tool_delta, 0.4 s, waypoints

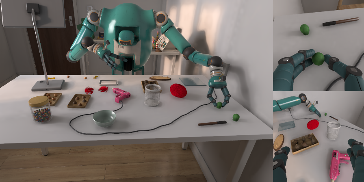R -88 281 957, 85 42 -30, -33 0 -94, 126, tips 0 -75 146, 12 74 147, -12 74 147. L 443 420 748, -1 75 -66, -100 5 8, 20, tips 0 19 145, 12 -16 147, -12 -19 146. Base. Camera 452, 1 43 90, 100 -3 0

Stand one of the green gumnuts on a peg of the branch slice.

R500500500i500500500m500500500 L521499478500500500485t500495499i500504499m500504499 B500500500
